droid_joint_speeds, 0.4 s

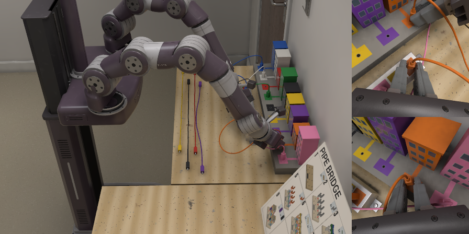R joints 16 57 11 79 81 34 52, 626 -221 49, 50 43 -75, 65 -76 0, 18. L joints -27 44 30 76 120 17 41, 545 -122 50, 42 -50 -76, -77 -64 0, 18. Torso joints 691. Base. Camera 364 -1375 1049, -5 79 -61, 100 3 -5

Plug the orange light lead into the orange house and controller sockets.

[0.02, -0.07, 0.01, 0.06, -0.01, 0.01, -0.01, 0.81, 0.01, -0.09, 0.03, 0.07, 0.01, 0.01, -0.02, 0.81, 0.001, 0.000, 0.000, 0.000]
